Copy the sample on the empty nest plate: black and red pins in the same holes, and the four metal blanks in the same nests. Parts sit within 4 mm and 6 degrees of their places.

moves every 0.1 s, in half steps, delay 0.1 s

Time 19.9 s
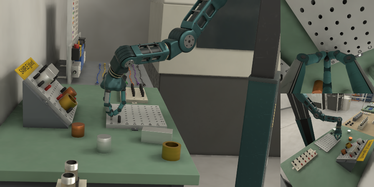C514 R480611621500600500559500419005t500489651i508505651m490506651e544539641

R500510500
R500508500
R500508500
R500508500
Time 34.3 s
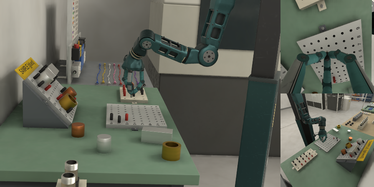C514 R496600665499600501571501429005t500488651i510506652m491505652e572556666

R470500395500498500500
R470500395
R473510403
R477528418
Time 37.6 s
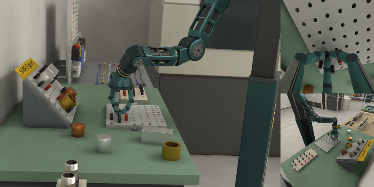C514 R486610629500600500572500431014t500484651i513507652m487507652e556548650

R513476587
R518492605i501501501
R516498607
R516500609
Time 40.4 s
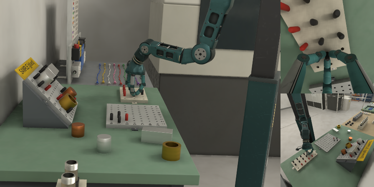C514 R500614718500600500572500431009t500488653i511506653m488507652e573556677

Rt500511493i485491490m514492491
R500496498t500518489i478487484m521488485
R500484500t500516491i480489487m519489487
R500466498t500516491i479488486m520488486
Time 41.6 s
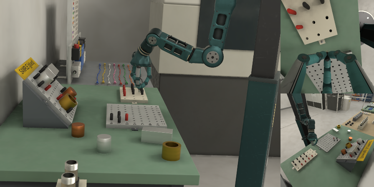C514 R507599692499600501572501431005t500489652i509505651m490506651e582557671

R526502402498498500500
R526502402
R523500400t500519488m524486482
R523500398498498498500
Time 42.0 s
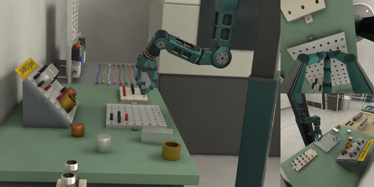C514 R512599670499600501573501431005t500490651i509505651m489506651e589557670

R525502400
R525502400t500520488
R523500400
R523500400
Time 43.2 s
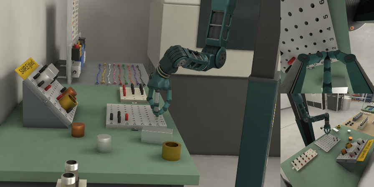C514 R524609623500600500574500433005t500490651i509505651m489506651e581557661

hold
R500500500
R500504502
R500508502
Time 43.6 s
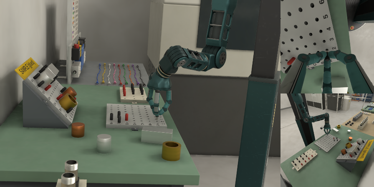C514 R524609623500600500574500433006t500489652i509505651m489506651e581557661

R498510502
R498510500
R500508500
R500508500
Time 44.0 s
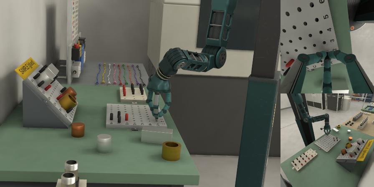C514 R524611624500600500574500433006t500489652i509505651m489506651e581557661

R500510500
R500510500
R500508500
R500508500
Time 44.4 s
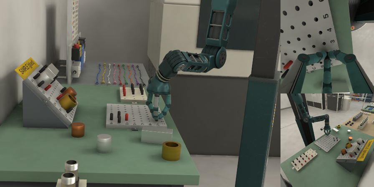C514 R524613624500600500574500433006t500489652i509505651m489506651e581557661

R500508500
hold
Rt500514492m517489488
Rt500516490i480488486m520488486
Rt500518489i478487484m522487484
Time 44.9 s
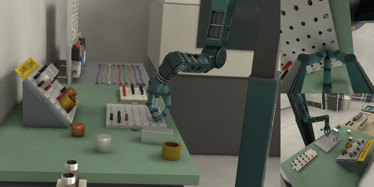C514 R524614624500600500574500433006t500489652i509505651m490506651e581557661

Rt500510495i488493493m512493493
R500500500t500500501i500500501m500500501
Rt500499500i501500500m499500500
R500500500t500499500i501501500m499501500
R500496500t500498499i501501499m499501499
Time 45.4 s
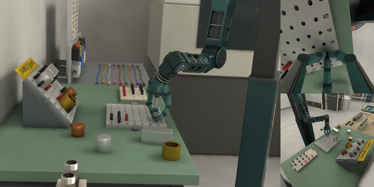C514 R524614624500600500574500433009t500488653i511506652m488507652e581557661

R500490500t500498499i502501499m498501499
R500476502t500494500i505503500m494503500
R499454508i505503501m495503501
R490448530t500496501m497502501
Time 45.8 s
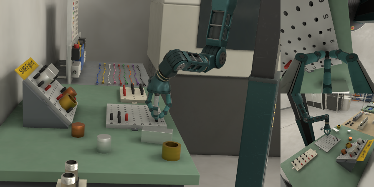C514 R524611624500600500574500433015t500484652i513508651m486508651e581557661

R476466566i502501501
R465484589t500499500
R462494598t500499500i501501500
R462498600
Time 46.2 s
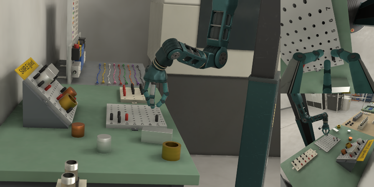C514 R519603636500600499574500433023t500480652i517510653m483510652e583557665

R462500598
R462500598
R464502597
R462502600
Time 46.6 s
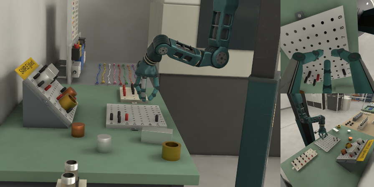C514 R511603658500600499574499433024t500480652i518510652m483510652e585557668

R460500598
R460500598
R462500598502502502500
R462500598
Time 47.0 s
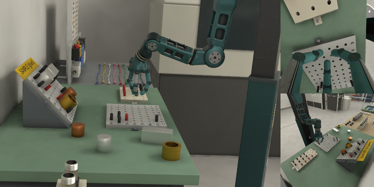C514 R503603680500600499574499433024t500480652i518510652m483510652e581557670

R462500598
R462500600
R462500600
R467514585
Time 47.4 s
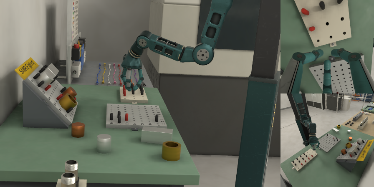C514 R495603702500600500573500432024t500480652i518510652m483510652e571555674

R476536562
R487548536
R496544515
R500530502
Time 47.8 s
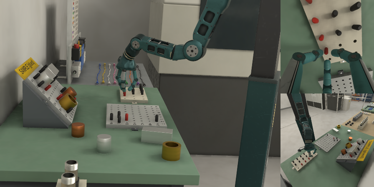C514 R489610716500600499573500432024t500480652i518510652m483510652e564553680

hold
hold
R500500498
hold
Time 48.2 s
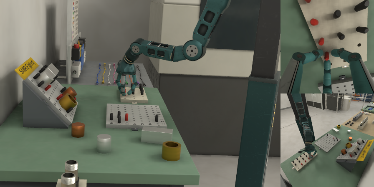C514 R489614717499600500573500432024t500480652i518510652m483510652e564553680

Rt500505500i496498500m504498500
hold
Rt500505500i496497500m504498500
Rt500505500i495497500m504498500
Rt500505500m504498500
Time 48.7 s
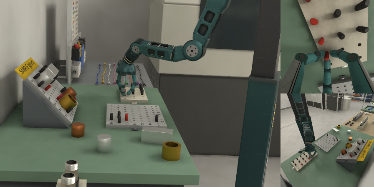C514 R489614717499600500573501432015t500485652i514508653m486508652e564553680

Ri496498500m504498500
Rt500504497i494497496m505497497
Rt500512493i484491490m514492491
R500494500t500517490i478487484m521488485
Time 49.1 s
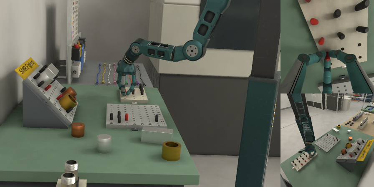C514 R489614717499600500573501432009t500488653i511506653m489507653e564553680

R500484500
R500466498t500517490i478487484m521488485
R501446496t500518490
R507442475
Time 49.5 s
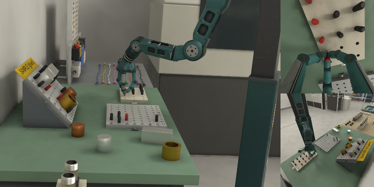C514 R489610716499600500573501432006t500489652i510506652m490506651e564553680

R514454440t500519488i476486482m523487483
R519470413i475486481m524486482
R521488400
R523498396t500519488
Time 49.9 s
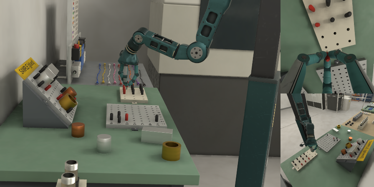C514 R492600705499600500573501432005t500489651i510506652m490506651e568555676

R523500396t500520488
R523500396i474485480m525486481
R523502396
R523500398
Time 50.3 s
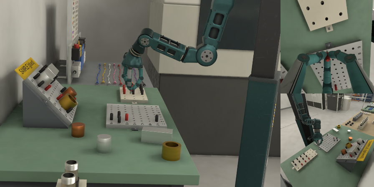C514 R497599682499600501573501432005t500490651i510506651m490506651e575556670

R523500398498502498500
R523500396
R523500396
R521502398
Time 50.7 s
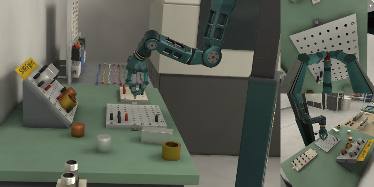C514 R502599659499600501573501431005t500490651i510506651m490506651e577556666

R521502398
R520512407
R518528421
R513540448
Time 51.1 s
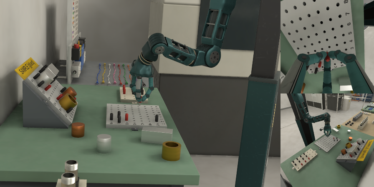C514 R507601637499600501573501431005t500490651i510506651m490506651e575556660

R505540477
R499530496
hold
R500502502
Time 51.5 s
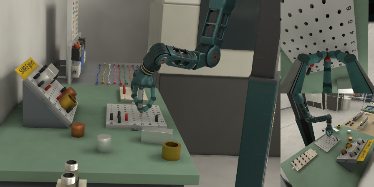C514 R509609630500600500573500431005t500490651i510506651m490506651e574555658

hold
hold
R500502500
R500506502
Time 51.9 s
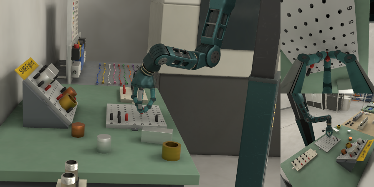C514 R509609630500600500573500431005t500490651i510506651m490506651e574555658

R502510502
R502510500
R500510500
R500510500
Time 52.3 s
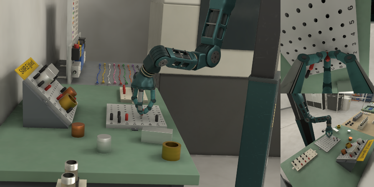C514 R509611630500600500573500431005t500490651i510506651m490506651e574555658

R500510500
R500510500
R500510500
R500508500
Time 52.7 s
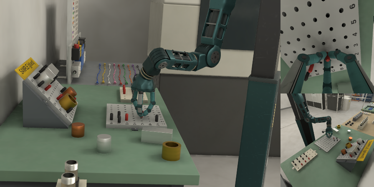C514 R509613630500600500573500431005t500490651i510506651m490506651e574555658

R500506500
hold
hold
Rt500515491i481488486m519489487
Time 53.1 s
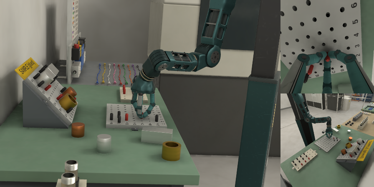C514 R509614630500600500573500431005t500490651i510506651m490506651e574555658

R502498500t500505497i493496496m507496496
Rt500499500i501500500m499500500
R500496500t500499500
R500492500t500499500i501501500m499501500
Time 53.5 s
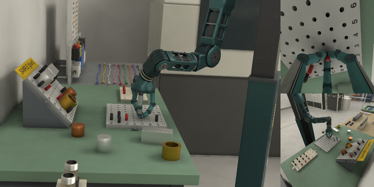C514 R509614630500600500573500431008t500488652i511506652m489506651e574555658

R500484502t500498500i501501500m499501500
R501464506t500495500i505503500m495503500
R500448516t500494500i505503500m495503500
R500456548500502500500
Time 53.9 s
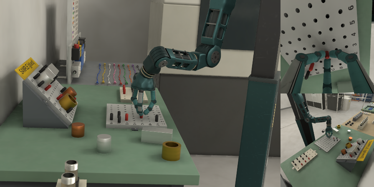C514 R509610630500600500573500431014t500485652i513508652m487508652e574555659

R501476585502504500500m498501501
R503490602502504500500
R501496605500504500500
R501500605500504500500
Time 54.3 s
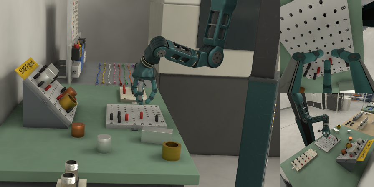C514 R509603646500600500571500430023t500480652i517510652m482510652e579557665

R501502605502504500500t500499501
R503500602502504500500i501500500
R503500602502504502500
R501500605502504502500
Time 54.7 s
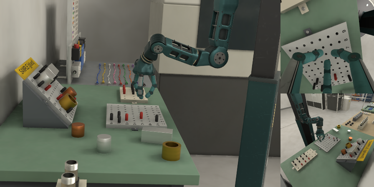C514 R510603669500600500569499428024t500480653i517510652m482510653e585557669

R502500607502504500500
R501500605502504500500
R501500603500504500500
R501500603500504502500
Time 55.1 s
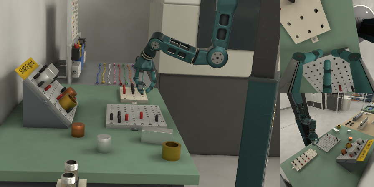C514 R510603693500600500567500426024t500479653i518510652m482510653e586557670

R501500605502504502500
R501500605502504500500
R503506600502504500500
R502526578
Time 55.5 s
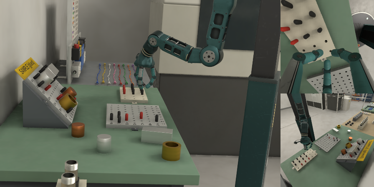C514 R511603716500600499565499424024t500479653i518510652m482510653e580557674

R501546552502502500500
R499546524
R501538506
R500522498
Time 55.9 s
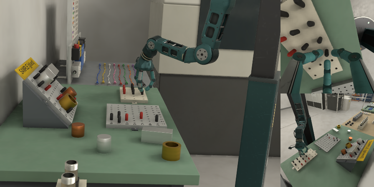C514 R511611729500600499563499423024t500479653i518510652m482510653e577556678

hold
hold
hold
Rt500504500i498499500m503499500
Rt500506500i496498500m504497500
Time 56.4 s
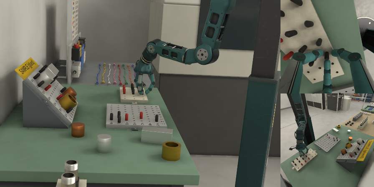C514 R511614729500600500563500423024t500479653i518510652m482510653e577556678

Rt500506500m505497500
Rt500506500i496498500m505497500
Rt500505500i496498500m505497500
Ri496498500
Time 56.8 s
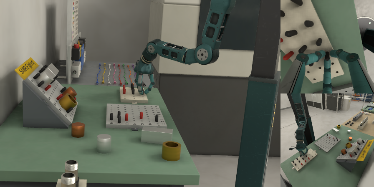C514 R511614728500600500563500423013t500486653i514508652m487507653e577556678

Rt500502499i498499500m501499499
Rt500508496i492496496m509495495
R502498500t500513493i486492491m515491490
R500488500i485492490m515491490
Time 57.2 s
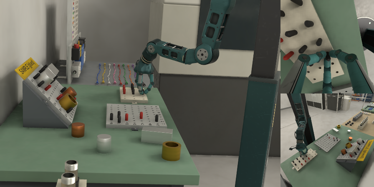C514 R511614728500600500563500423008t500489653i512507653m489506653e577556678

R500474500i487492492m514492492
R500454498i486492492m514492491
R503440490t500513493i485491491m515491490
R506446455
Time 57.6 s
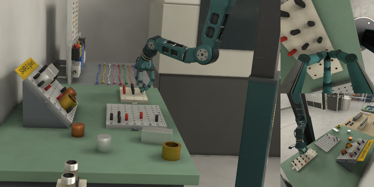C514 R511608728500600500563500423006t500490652i511506652m490506652e577556678

R512462420
R513480399m516491490
R514494393i485491490
R514500391
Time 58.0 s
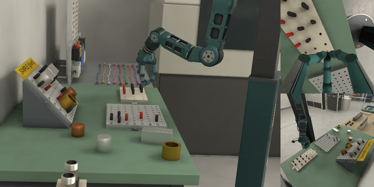C514 R513599713500600501563501423006t500490652i511506652m490506652e583557673

R514502393
R515502395
R514502393
R514502393
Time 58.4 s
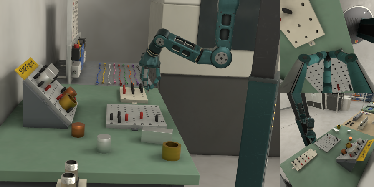C514 R516599690500600501563501423006t500490652i511506652m490506652e592557670

R514500391
R514500391t500514493i484491490
R512502394
R512502394498498498500
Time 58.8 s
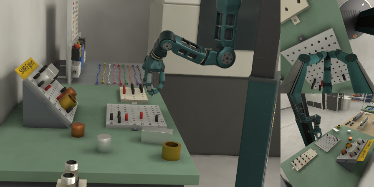C514 R520599666499600501563501423006t500490652i511506652m490506652e592557671

R513504396
R512520408
R509538426t500512493i485491491
R505542457
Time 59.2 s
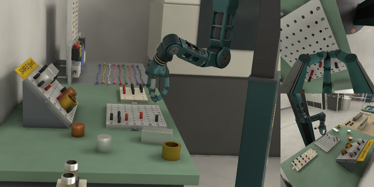C514 R523601644499600501564501423006t500490652i511506652m490506652e587557668

R500536486i486492491m515491491
R500522498
Rt500513493i484491490m516491490
hold
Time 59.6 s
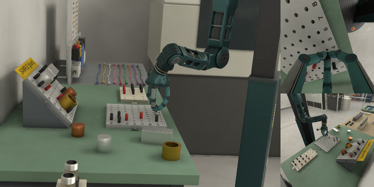C514 R523609638500600500564500423006t500490652i511507652m490506652e585557666

Ri483491490m517490489
R500500500
R498504500
R498508498
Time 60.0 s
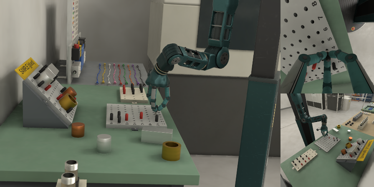C514 R523609638500600500564500423006t500490652i511506652m490506652e585557667

R498510498
R500510500
R500510500
R500510500
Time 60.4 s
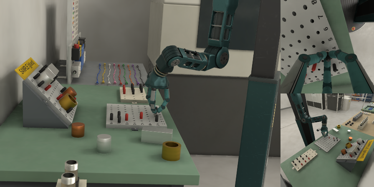C514 R523611638500600500564500423006t500490652i511506652m490506652e585557666

R500510500
R500510500
R500510500
R500510500
